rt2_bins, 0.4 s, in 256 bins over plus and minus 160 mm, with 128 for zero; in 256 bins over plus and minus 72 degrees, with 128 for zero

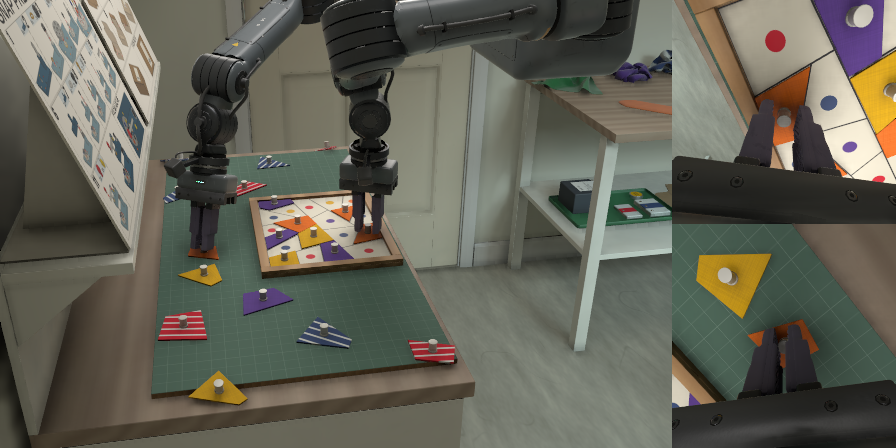R 609 47 882, 17 30 -94, 87 -50 -1, 11. L 311 42 887, 0 0 -100, 89 -46 0, 22. Base. Camera 574 1246 1499, -15 -88 -44, -99 17 -1

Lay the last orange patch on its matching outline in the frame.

0 128 128 141 128 128 128 255 128 129 138 128 128 128 194 128 128 128
